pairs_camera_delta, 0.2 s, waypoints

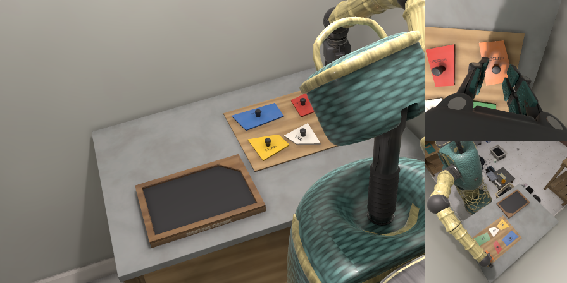R 434 -216 1836, 14 76 63, 99 -15 -5, 40. Camera 1129, -14 -76 -64

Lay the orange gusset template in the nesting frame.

position x=+3 y=+13 z=+12 grip=-1
